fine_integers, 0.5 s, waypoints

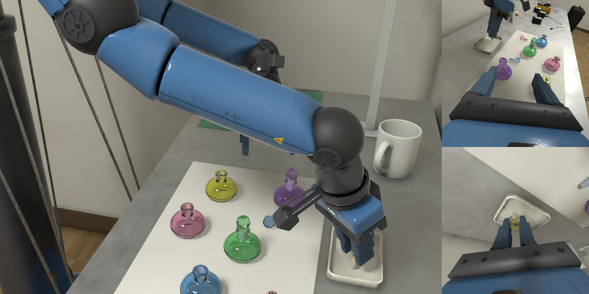R 621 -151 844, 25 24 -94, -69 72 0, 20. L 450 39 888, 26 -86 -44, -96 -28 -1, 76. Base. Camera 576 -736 1344, -23 83 -51, 96 27 0
62076,-15069,84396,-10503,26072,1813,2017,44994,3851,88813,17912,-13477,11208,7598,0,0,0

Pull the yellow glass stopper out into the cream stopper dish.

62103,-15073,84404,-10508,26069,1820,3540,44975,3844,88805,17906,-13481,11203,7598,10,-2,-1
